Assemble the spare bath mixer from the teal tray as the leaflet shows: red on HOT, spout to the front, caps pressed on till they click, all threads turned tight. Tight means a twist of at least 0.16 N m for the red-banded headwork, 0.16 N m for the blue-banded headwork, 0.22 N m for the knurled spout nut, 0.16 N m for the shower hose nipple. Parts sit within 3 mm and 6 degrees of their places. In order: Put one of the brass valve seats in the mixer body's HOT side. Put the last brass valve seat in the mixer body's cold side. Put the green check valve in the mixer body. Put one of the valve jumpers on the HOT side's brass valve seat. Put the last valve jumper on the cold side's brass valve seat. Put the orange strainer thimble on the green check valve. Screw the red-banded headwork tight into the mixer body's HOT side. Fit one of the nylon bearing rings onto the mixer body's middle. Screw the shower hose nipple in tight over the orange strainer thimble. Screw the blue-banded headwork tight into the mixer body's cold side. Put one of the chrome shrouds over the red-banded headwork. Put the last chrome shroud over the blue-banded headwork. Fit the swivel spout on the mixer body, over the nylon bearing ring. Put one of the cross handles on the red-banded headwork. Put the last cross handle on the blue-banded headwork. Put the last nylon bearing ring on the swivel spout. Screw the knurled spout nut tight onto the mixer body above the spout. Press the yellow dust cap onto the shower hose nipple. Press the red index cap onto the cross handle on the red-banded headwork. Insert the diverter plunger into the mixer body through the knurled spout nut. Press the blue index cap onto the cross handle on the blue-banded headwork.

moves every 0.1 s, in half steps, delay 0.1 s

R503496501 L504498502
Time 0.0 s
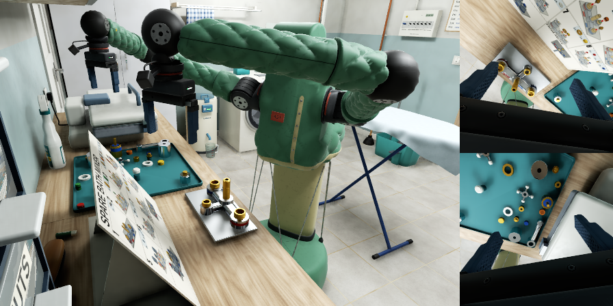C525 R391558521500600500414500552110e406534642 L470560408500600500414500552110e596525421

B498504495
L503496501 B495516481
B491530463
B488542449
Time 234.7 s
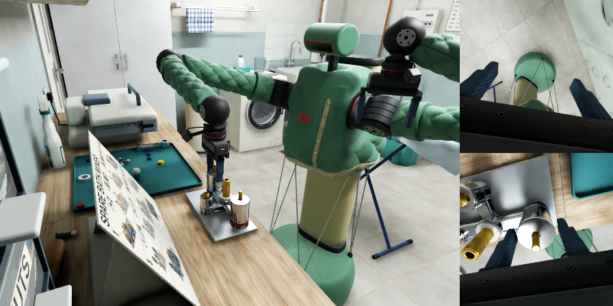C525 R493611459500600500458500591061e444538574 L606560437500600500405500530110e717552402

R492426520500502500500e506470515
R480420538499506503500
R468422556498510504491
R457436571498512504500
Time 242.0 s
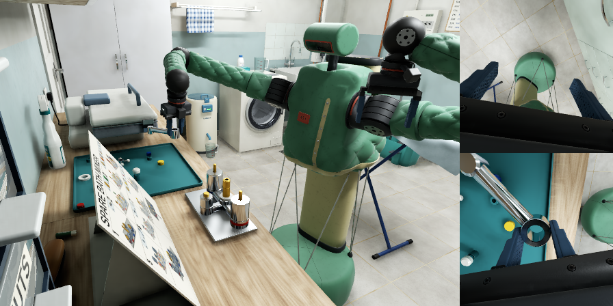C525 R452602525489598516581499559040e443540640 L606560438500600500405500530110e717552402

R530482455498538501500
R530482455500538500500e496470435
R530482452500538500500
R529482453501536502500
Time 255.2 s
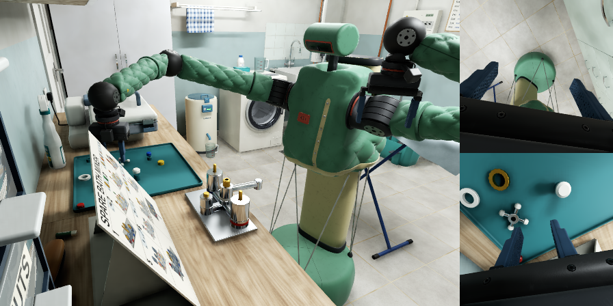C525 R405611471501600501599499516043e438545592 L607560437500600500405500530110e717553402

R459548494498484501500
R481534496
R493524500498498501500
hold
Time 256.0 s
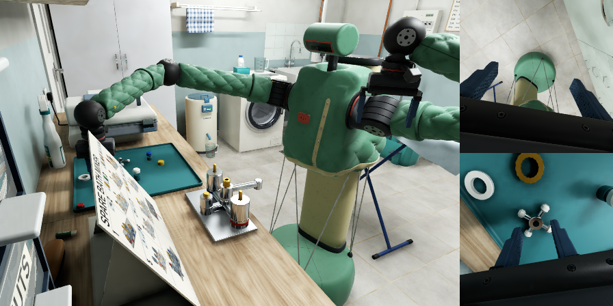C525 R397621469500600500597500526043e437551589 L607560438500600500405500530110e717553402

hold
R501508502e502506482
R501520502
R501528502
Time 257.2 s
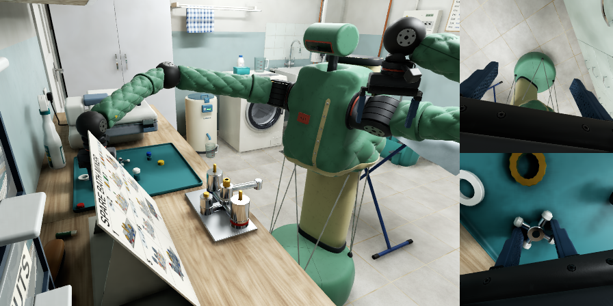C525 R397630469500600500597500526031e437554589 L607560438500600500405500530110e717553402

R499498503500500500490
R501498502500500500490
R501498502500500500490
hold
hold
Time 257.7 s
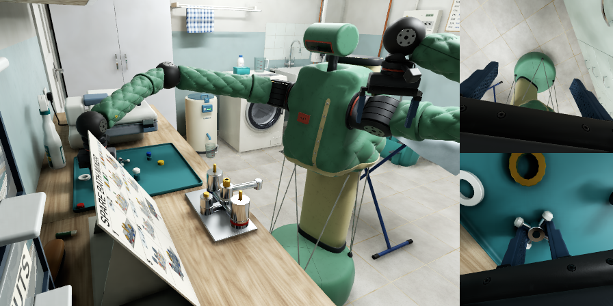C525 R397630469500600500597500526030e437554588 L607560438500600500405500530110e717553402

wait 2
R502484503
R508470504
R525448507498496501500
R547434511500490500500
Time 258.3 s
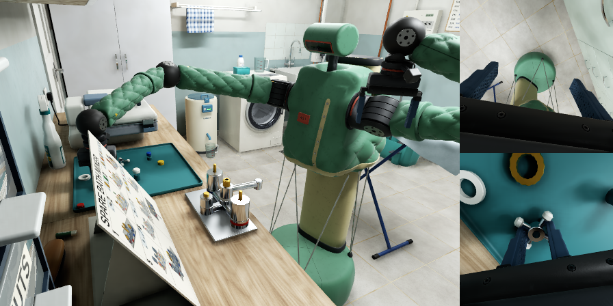C525 R398626469500600500597500526030e437551590 L606560437500600500405500530110e717553402

R570430513499486498500e505468514
R587434513499484498500e506466515
R594442513500482500500
R596448509502482499500
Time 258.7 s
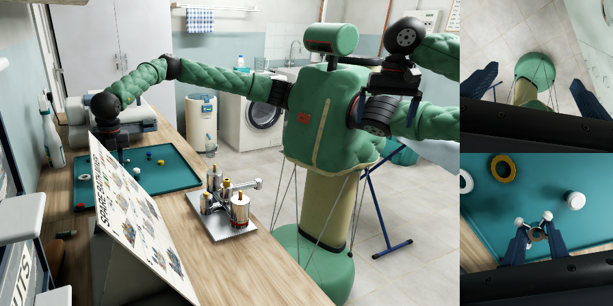C525 R414612472500600499593501536030e438543597 L607560438500600500405500530110e717553402

R599452502502480499500
R601456498501478497500
R602460493501478497500e507478483
R603462487500478500500
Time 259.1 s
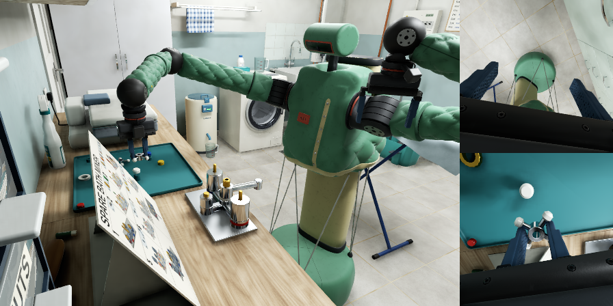C525 R435602472500600500587500550030e440537598 L607560437500600500405500530110e717553402

R603464480500478500500
R601466476499478498500
R598468469499478498500e512482448
R596472463502478499500e516480435
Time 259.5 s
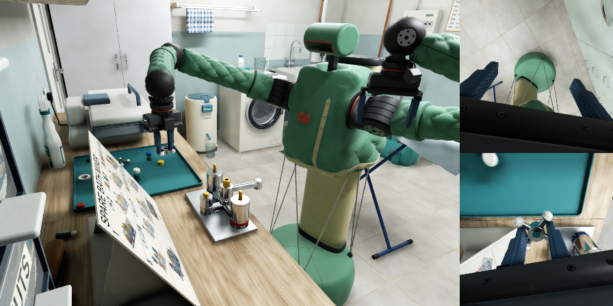C525 R458595467500600500577501564030e442532591 L607560437500600500405500530110e717552402

R597474454502476499500e517484427
R592478451499476498500e518488424
R591480444499476498500
R586482438500476500500
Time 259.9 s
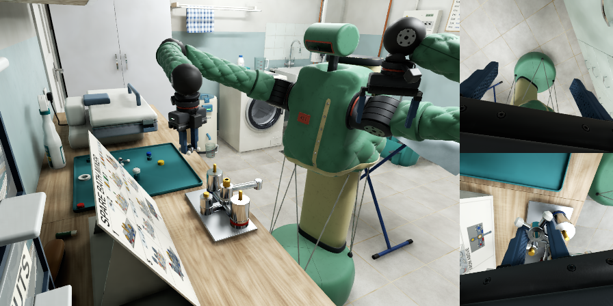C525 R479590456500600500564500577030e447528576 L607560437500600500405500530110e717552402

R581488434500478500500
R577492429497478499500e535500403
R572498425497478499500e538502401
R569504420500478500500e542510395
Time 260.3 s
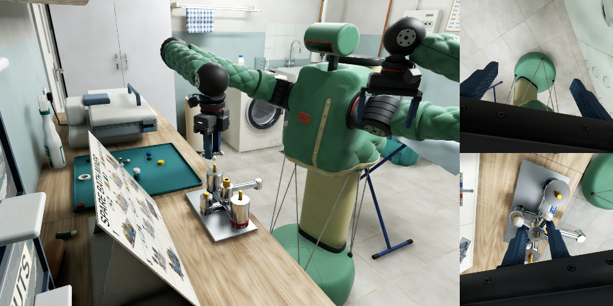C525 R496589441500600500550500587030e454526557 L606560437500600500405500530110e717552402

R563512419500480500500
R555522425497482499500
R541530443497486499500
R529536461498490501500
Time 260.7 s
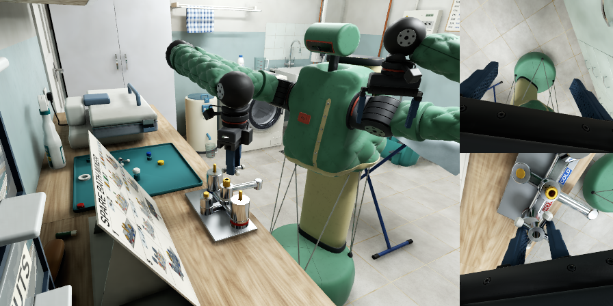C525 R509593423500600500537499593030e462530539 L607560437500600500405500530110e716552402

R514530481
R507520495
R501510502
R499500503
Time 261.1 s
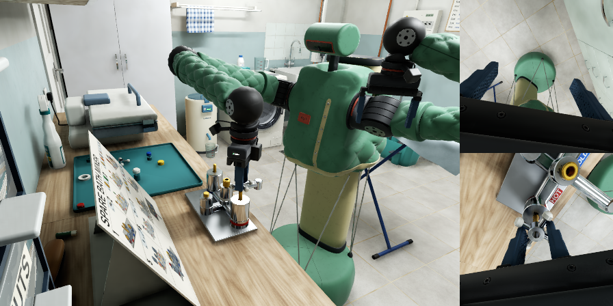C525 R512600419500600500534500594030e463533535 L606560438500600500405500530110e716552402

hold
hold
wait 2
R498496504
hold
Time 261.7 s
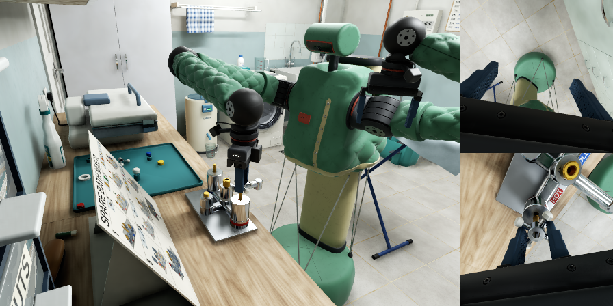C525 R512600419500600500534500594030e463533536 L607560437500600500405500530110e717552402

hold
hold
R499502503
R499506503500502500500
R499506503
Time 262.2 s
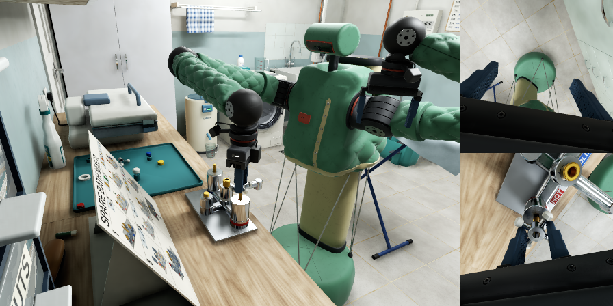C525 R512601419500600500535500594030e463534535 L607560438500600500405500530110e717552402

R499504503
R501504504
R501502504
R499500503
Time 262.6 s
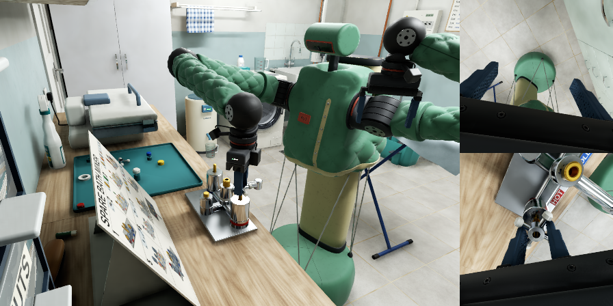C525 R512602419500600500535500594030e462535535 L607560438500600500405500530110e717552402

hold
hold
R502506503
R502514503e504512488
R499520503e504514488
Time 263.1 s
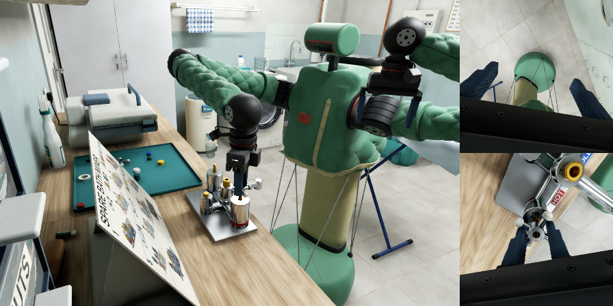C525 R512604419500600500535500594030e462535535 L607560438500600500405500530110e717552402

R499520503e503518486
R501514504e503518486
R499506503e502514489
R499502503e503510491
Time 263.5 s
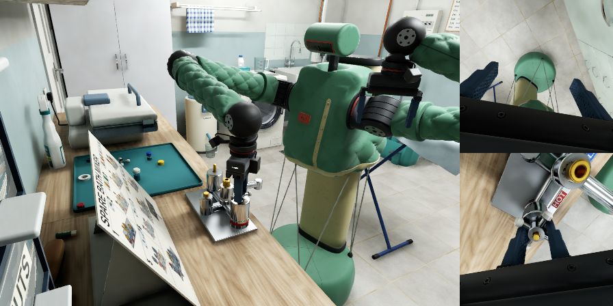C525 R512608419500600500535500594030e462537535 L606560437500600500405500530110e717552402

R499500503500500500510
R501498504500500500509
hold
R501498502
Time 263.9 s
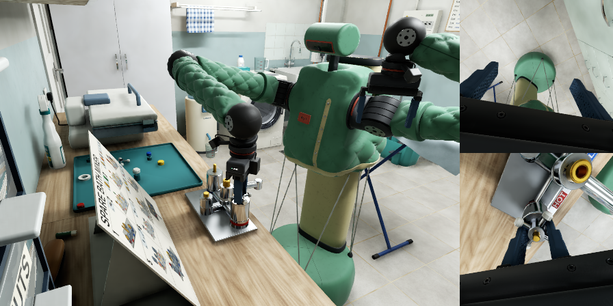C525 R512608419500600500535500594039e462537535 L607560438500600500405500530110e717552402

hold
hold
hold
R501484504
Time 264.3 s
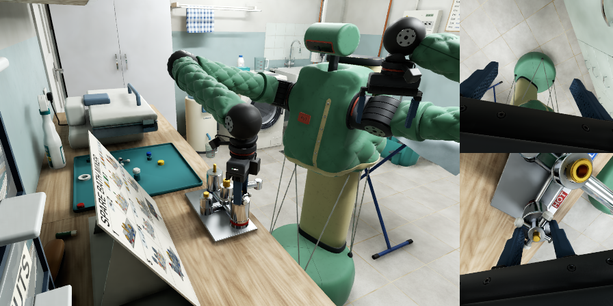C525 R512608419500600500535500594039e462537535 L607560438500600500405500530110e717552402

R499468506
R492446510
R481428518
R464424532
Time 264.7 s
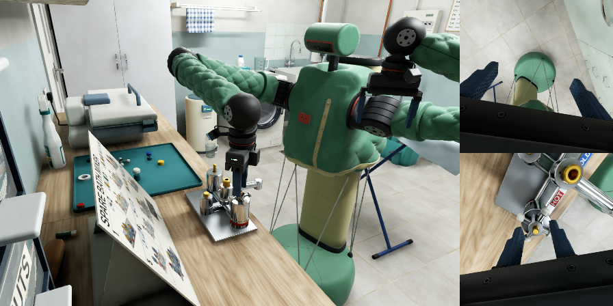C525 R510598420500600500535500594039e462532538 L607560437500600500405500530110e716552402

R448432548
R432442560e473484560
R425458564500500500503e470494562
R425472567e468502563
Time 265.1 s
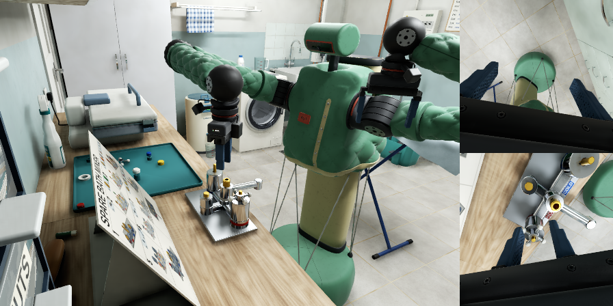C525 R496586432500600500535500594039e456528552 L606560438500600500405500530110e716552402

R420480570e467506569
R420488570e469512568
R420494570e471516567
R420498570e472518565
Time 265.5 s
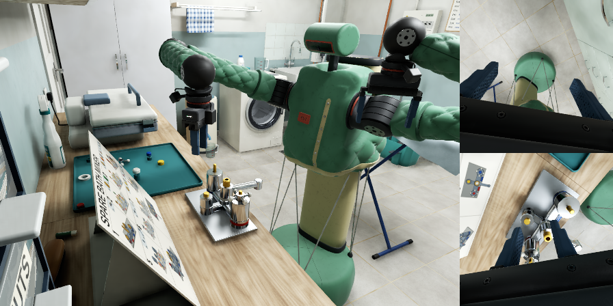C525 R479584446500600500535500594042e448529570 L607560438500600500405500530110e717552402

R418502571e475520566
R421506569e478522564
R421508569500498500500e480524563
R418512571e480526563
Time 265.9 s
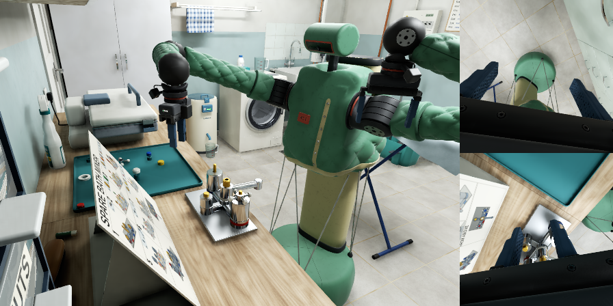C525 R461585461500600500534500594042e443532587 L606560438500600500405500530110e717552402

R420514570e483526560
R420516570e487526558
R421520569e488528557
R421522569e490528556
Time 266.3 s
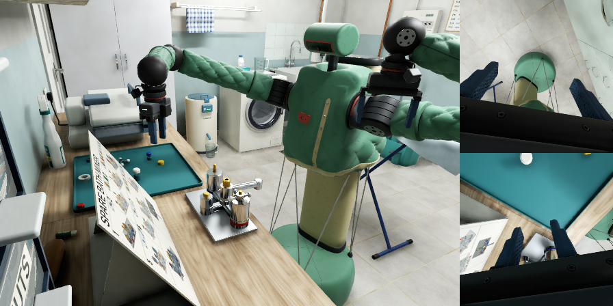C525 R443590476500600500534500594042e440537603 L606560438500600500405500530110e717552402

R421524569e490532553
R423526568e493530549
R425530567e495528545
R425534567e496528544
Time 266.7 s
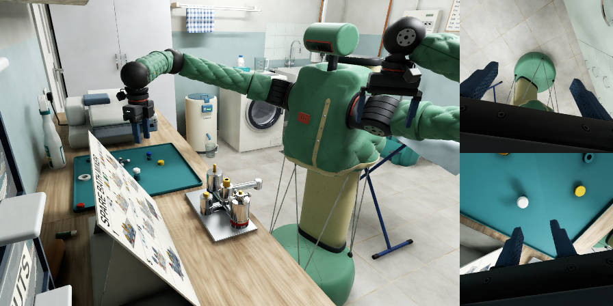C525 R426596490500600500534500594042e438543617 L606560438500600500405500530110e717552402

R425538567
R426542566
R428546562500498500500
R433550558
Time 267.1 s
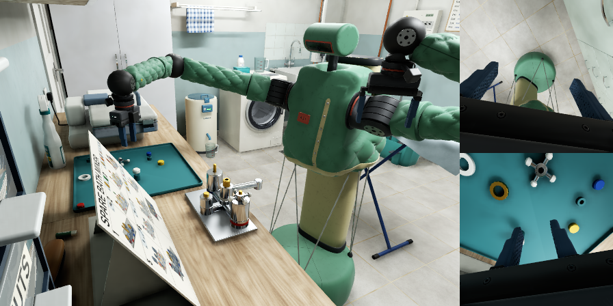C525 R409606504500600500533500594042e438550627 L606560438500600500405500530110e717553402

R440556554e498528521
R459554539e498522511
R471550528e497522502
R486536515
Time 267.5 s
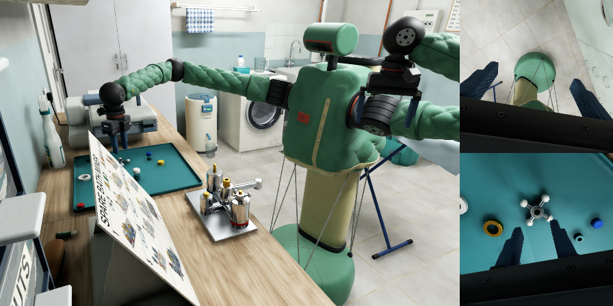C525 R399618512501600500533500594042e438555633 L606560438500600500405500530110e717553402

R496520505
R501508502
hold
R501498502
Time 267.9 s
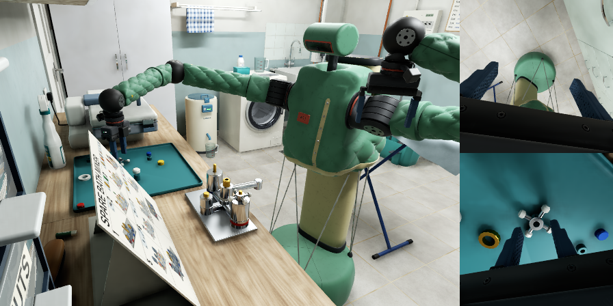C525 R398621513500600500533500594042e438557634 L606560438500600500405500530110e717553402

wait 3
R503496501
R504496499
hold
hold
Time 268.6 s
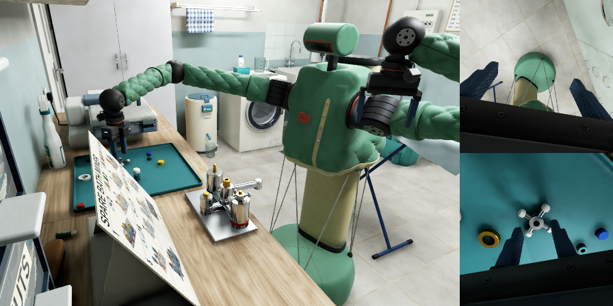C525 R398621513500600500533500594042e438557633 L606560438500600500405500530110e717553402

R501498502
hold
R501504502
R501514502
R501524502
R501530502
